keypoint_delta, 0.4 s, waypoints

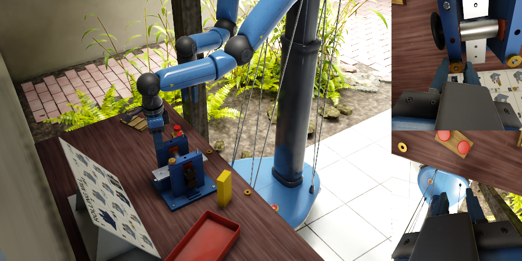R -78 814 1316, 0 100 0, -86 0 52, 35. L -181 799 1020, 0 100 0, 20 0 -98, 30. Base. Camera 1778, -4 60 80, 100 7 0

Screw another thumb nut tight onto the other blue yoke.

R500500500 L500500501498500510502501487
